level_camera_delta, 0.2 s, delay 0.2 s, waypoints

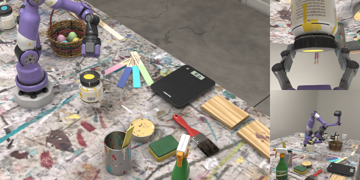R -156 1012 1230, -3 72 -69, 100 1 -4, 69. Camera 1173, 0 66 75, 100 0 0

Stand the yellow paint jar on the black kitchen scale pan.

R590493532501448500491
